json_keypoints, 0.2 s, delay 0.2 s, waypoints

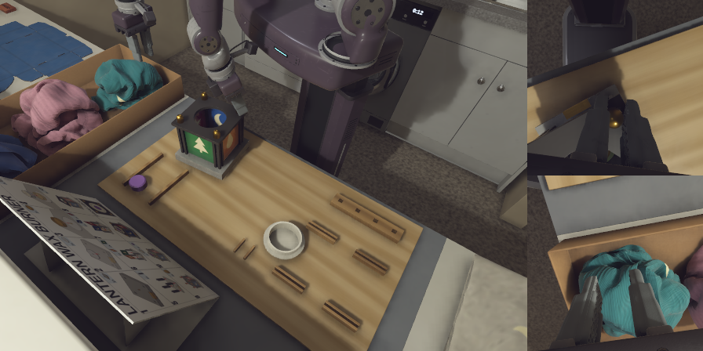R 383 -263 207, 0 0 -100, 94 35 0, 30. L 241 33 166, -35 6 -94, 17 99 0, 17. Base. Camera 595 617 720, -39 -50 -78, -83 56 6
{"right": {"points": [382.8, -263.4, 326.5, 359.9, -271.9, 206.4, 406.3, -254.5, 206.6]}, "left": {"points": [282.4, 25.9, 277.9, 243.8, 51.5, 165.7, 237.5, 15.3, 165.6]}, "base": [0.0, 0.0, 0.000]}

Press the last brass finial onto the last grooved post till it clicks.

{"right": {"points": [383.3, -263.7, 326.4, 360.4, -272.5, 206.4, 406.8, -255.0, 206.5]}, "left": {"points": [282.1, 26.7, 278.5, 245.0, 57.9, 165.9, 236.5, 8.9, 166.2]}, "base": [-0.2, -0.1, 0.000]}
